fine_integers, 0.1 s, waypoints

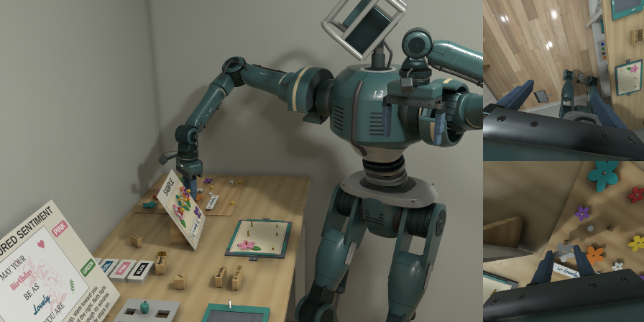R 280 -549 65, 0 -2 -100, -34 -94 1, 38. L 319 239 408, 0 0 -100, 0 -100 0, 110. Base. Camera 1506 762 790, -71 -62 -33, -65 76 -4
28020,-54933,6513,30801,-5386,67,3812,31865,23915,40788,31415,29,7,11000,0,0,0

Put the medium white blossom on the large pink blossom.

29109,-42122,9910,31367,-553,-6,3427,31867,23914,40798,31410,28,10,11000,-2,-29,4
